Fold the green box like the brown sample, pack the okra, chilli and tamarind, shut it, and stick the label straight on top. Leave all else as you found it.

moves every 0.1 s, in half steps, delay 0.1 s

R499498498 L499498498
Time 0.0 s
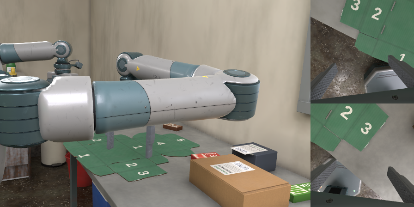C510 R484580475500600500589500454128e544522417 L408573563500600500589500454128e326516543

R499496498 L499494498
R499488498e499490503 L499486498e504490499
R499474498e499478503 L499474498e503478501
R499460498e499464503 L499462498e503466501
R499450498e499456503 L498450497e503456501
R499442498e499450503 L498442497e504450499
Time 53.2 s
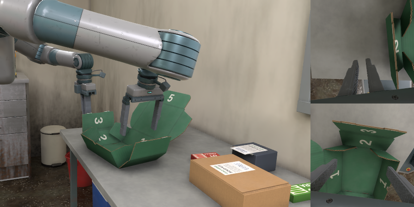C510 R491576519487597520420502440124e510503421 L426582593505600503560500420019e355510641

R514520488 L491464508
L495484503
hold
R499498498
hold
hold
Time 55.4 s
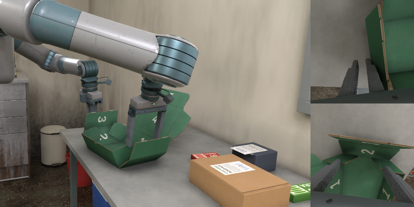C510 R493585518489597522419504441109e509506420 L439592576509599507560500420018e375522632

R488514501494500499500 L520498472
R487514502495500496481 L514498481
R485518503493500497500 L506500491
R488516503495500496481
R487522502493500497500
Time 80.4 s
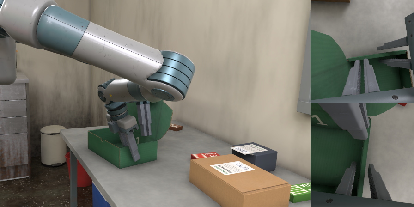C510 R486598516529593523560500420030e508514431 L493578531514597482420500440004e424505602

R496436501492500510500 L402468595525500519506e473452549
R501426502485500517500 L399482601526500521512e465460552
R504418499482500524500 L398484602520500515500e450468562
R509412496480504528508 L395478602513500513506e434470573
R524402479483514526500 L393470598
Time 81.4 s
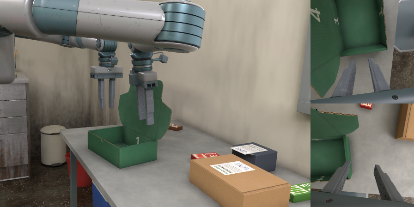C510 R499558502512599506532502405060e511485415 L448564575501600500420501440032e388490635

R589414435489570473500 L403460603
R591412442487576466516e502446511 L405460600501500502503
R593412445488578457500e504448521 L418466586
R593414445490576453509e503432529 L435472565
R580426451494566456500e500422529 L462484537
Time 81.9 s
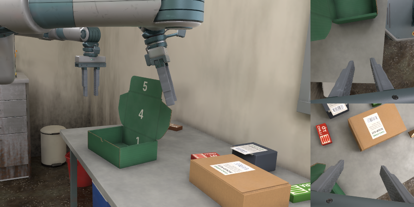C510 R520539488536592486474495404100e511473414 L428556596501600500420500440040e359483645

R565442461496550462500e498422526 L484492516
R539466476498530475500e498450516
R517484489e499476513
hold
hold
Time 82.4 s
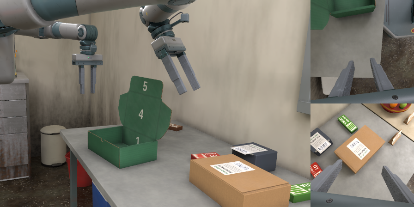C510 R529531483546585474452500412100e510462417 L426555598500600500420500440040e356483646

hold
B501499501
B506492505
B515481512
B523470519
B525467521
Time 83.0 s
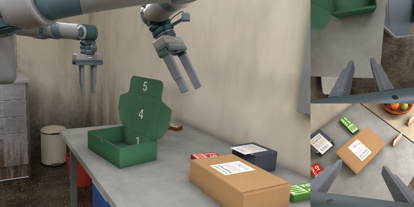C510 R534530486548584476454500411100e521462419 L428555598501600500422501438040e360483642

B522471517
B513483510
hold
hold
hold
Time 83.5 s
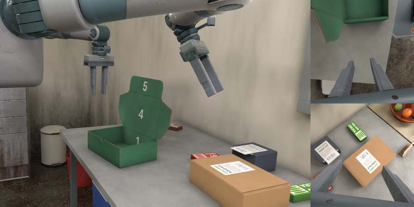C510 R548532488548585478458500409100e533462421 L438555596499600501424500434040e363483639

hold
hold
hold
hold
hold
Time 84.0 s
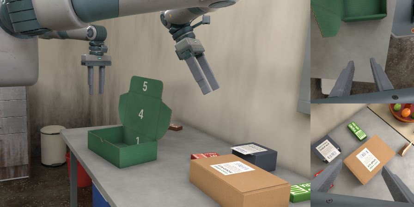C510 R548532489548585478458500409100e532462421 L437555596500600500424500434040e364483639

hold
hold
hold
hold
R530516492501490502500 L479498502500504500500
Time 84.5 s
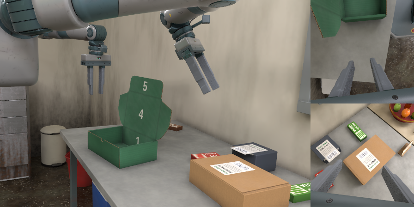C510 R547531489548585478458500409100e532462421 L436555596500600500425500434040e363483639

R562534485501480504496 L458498506500508500500
R596554474500472507500 L446498510500510500500
R615566471502464506496 L452498508500508500500
R630574468502460506500 L470498506500506500500
R634576466502458503497 L487500502
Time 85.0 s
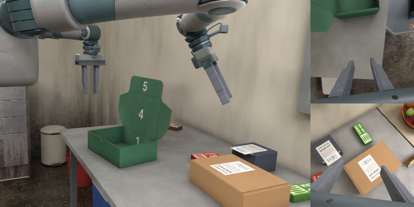C510 R565542485548587487476499403093e531470408 L428555598500600500421500439040e353483639

R635574468502458503500e489534455
R633574469503458501497e492534470
R631574470502458499500e497530488 L497498499
R631574470503458498500
R631572470502458496500
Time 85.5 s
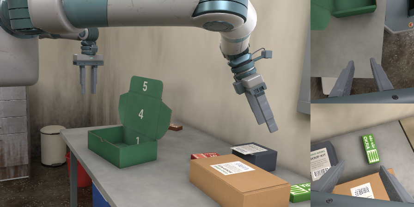C510 R596560478546589503508499400087e529478402 L427555598500600500420500440040e353483639

R631574470504460495495
R619588473503464493500
R601598478503468493500
R565600485501480494500
R532586493501490494500
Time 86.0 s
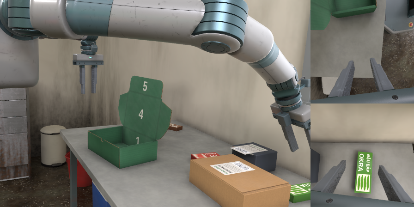C510 R623580472545588518537500407082e531491410 L427555598500600500420500440040e353483639

R507554500
hold
R496504501
hold
hold
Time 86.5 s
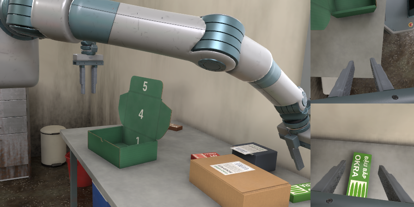C510 R626590471546587519539500408082e531495413 L427555598500600500420500440040e353483639

hold
hold
hold
R497494502
hold
hold
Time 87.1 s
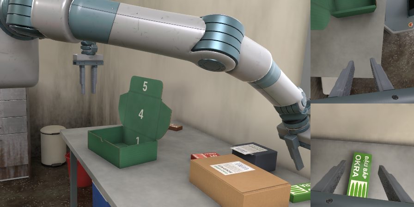C510 R626590472546587519539500408082e531495413 L427555598500600500420500440040e353483639

R497496499
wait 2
R487502494500500500497
R476508492500502500500
R468514488500502500497
R471518488500502500500
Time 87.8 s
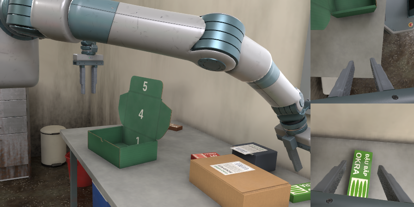C510 R623591471546587519538500407076e531495410 L427555598500600500420500440040e353483639

R479542490500502500497
R488564496
R494566499500500500497e502536535
R497546499500500500500
R497520499500500500497
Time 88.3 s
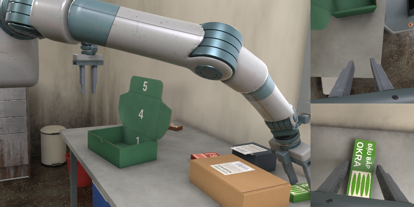C510 R620603470546587519537500407070e530500413 L427555598500600500420500440040e353483639

hold
hold
R497496499500500500497
hold
R497498499500500500497
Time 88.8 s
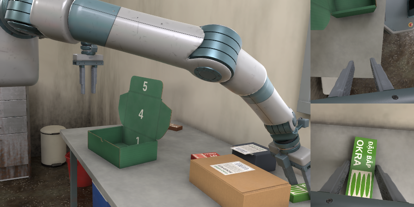C510 R620604469546587519537500407064e530501413 L427555598500600500420500440040e353483639

R497496499
R497496499500500500497
hold
R497496499500500500497
hold
hold
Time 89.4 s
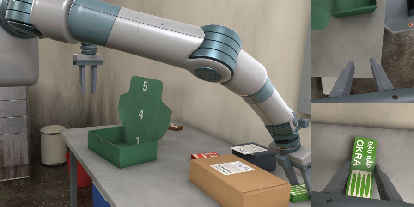C510 R620604469546587519537500407057e530501413 L427555598500600500420500440040e353483639

hold
R497462499
R497424499
R494380502502502499500
R479366504500506500500
R442382515501518504500
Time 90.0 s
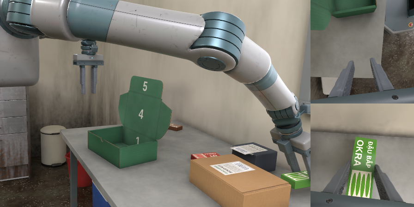C510 R619587470546587518536500407057e530491406 L427555598500600500420500440040e353483639

R403416524499530510500
R371454531501540512500
R358480535499544510500e502480503
R350494535499548510500e507488517
R347500538498548508500
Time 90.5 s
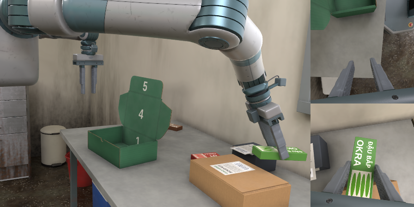C510 R592575476544590505507502400057e529483401 L427555598500600500420500440040e353482639

R347500538498548508500
R347498538497548507500
R349500536496550505500
R347500538497550502500
R347500538496550501500e520516598
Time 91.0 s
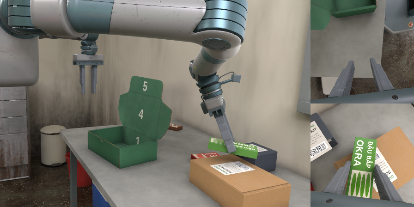C510 R559575485539591487468500405057e532485413 L427555598500600500420500440040e353483639

R346500536494548499500e517516609
R346500536493548497500
R346500536495548496500
R347502538494548494500e499532638
R348502542493546493500e493498659
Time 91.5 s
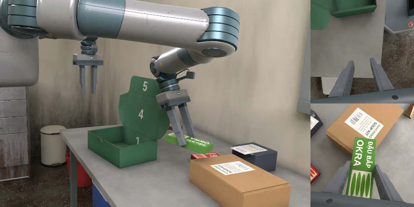C510 R524575493534589470435499424057e535490439 L427555598500600500420500440040e353483639

R355502556494540492500e480474682
R366502573496530493500e464468688
R382504593498518497500e453490671
R396506611497510499500e445510655
R405510617e433514648
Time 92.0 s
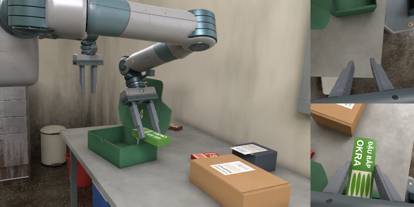C510 R496576511531586460421500439057e527487478 L427555598500600500420500440040e353483639

R410510621e424494645
R411506622e417492635
R413506618
R423506600
R440504576
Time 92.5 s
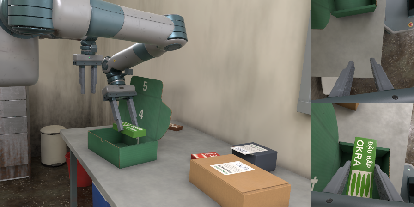C510 R476579539530586459420499440057e508488508 L427555598500600500420500440040e353483639

R467500544
R487500516
hold
R501498497503498501500
hold
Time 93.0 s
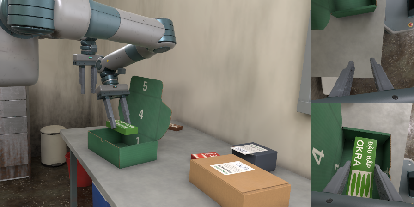C510 R471579544530587460420500440057e504489512 L427555598500600500420500440040e353483639

R499498498
R499502498
R498518497
R499540496
R499562496
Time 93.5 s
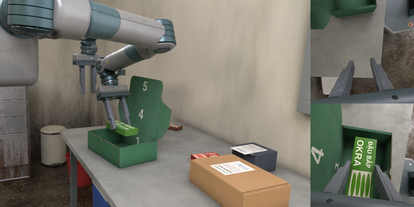C510 R471582544530587460421500439057e503491512 L427555598500600500420500440040e353483639

R499576498
R499580498
R499576498
R501558497
R499538496
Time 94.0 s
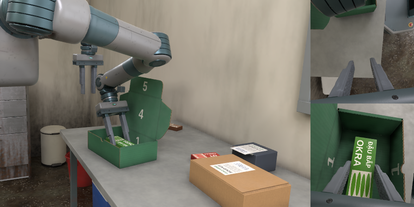C510 R471600544530587460421500439057e500503513 L427555598500600500420500440040e353483639

R499520498
R499512498500500500517
hold
hold
hold
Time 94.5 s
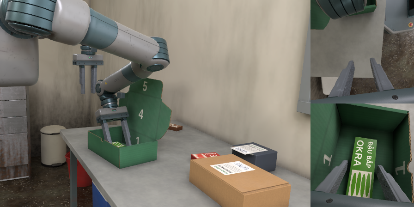C510 R471603545530587460421500439074e499505513 L427555598500600500420500440040e353483639

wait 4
R501500494
hold
R501500494
R499498496
hold
hold
R501462497
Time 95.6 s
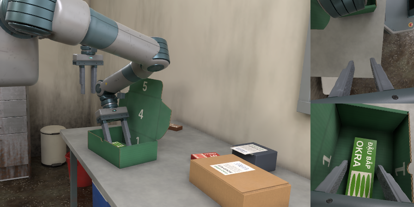C510 R471603544530587460421500439074e499505513 L427555598500600500420500440040e353483639

R501426497
R504386492503500501500
R512374478505500504500
R537392444512500511500
R561428411521500517500
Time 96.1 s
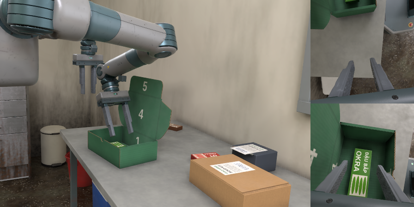C510 R474581541528589464421500439074e509490507 L427555598500600500420500440040e353483639

R579466387526502521500
R583486379527502523500e608460302
R580496382527502523500e587470292
R576498387526500521503e566480285
R579500392526498521500e546494270
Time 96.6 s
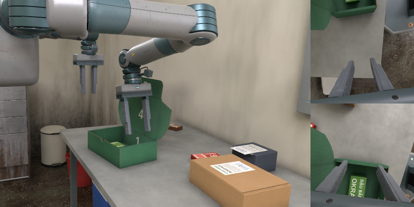C510 R492577515512598485421500439077e532482462 L427555598500600500420500440040e353483639

R590498394525494519500
R606498410521482517500
R624498434513466513500
R639500467507452507500
R647500493502442503500e494486466
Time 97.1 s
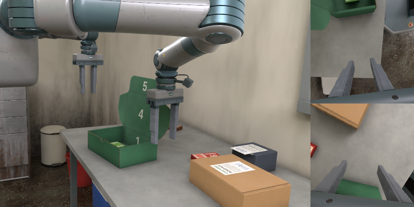C510 R518577497500600500433500425077e534481419 L427555598500600500420500440040e353483639

R645498519500436500500
R638498545501434497500
R629498567501434497500
R622498585501434497500
R604496601501432497500
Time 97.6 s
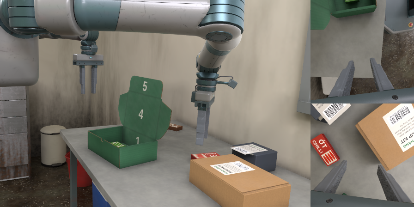C510 R550577508499600500478500402077e535480429 L427555598500600500420500440040e353483639

R577498619501428497500e500518640
R536510625501430497500e492520643
R490532622501436497500
R465554595501452497500
R469570557501472497500
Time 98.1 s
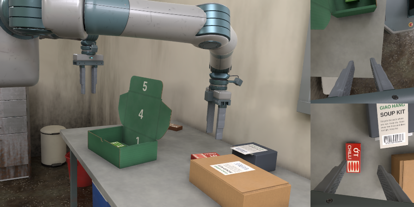C510 R558582534499600500528500404077e533486456 L427555598500600500420500440040e353483639

R483562521
R495538503
hold
hold
hold
